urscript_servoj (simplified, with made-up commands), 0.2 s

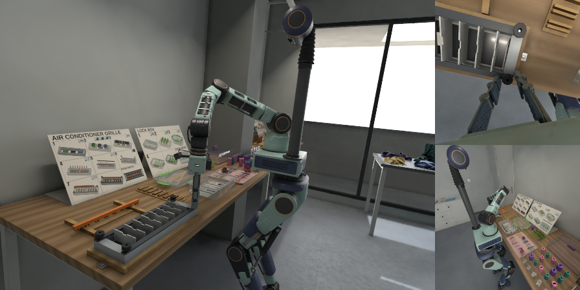R joints -32 66 61 93 -64 62 -94, 204 512 834, 0 1 -100, 45 -89 -1, 36. Torso joints 357. Base. Camera -230 1272 1211, 42 -89 -17, -89 -44 8
servoj([-0.5651, 1.1529, 1.0669, 1.6200, -1.1242, 1.0855, -1.6485])
rq_move(189)
set_torso([0.357])
set_base([0.000, 0.000, 0.0000])

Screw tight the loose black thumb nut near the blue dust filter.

servoj([-0.5447, 1.1902, 1.1125, 1.6171, -1.1688, 1.1230, -2.0788])
set_base([0.000, 0.000, 0.0001])
